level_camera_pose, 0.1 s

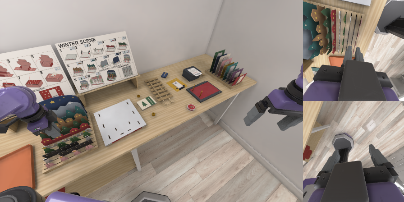R 372 341 215, 0 100 0, 99 0 -16, 94. L -413 479 253, 0 100 -1, 50 -1 -87, 13. Base. Camera 701, 0 74 68, 100 0 0
R593585304500600500599500484094 L397620313500600499550499413013 B500500500

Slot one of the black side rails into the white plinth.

L398635314500600500549500413013
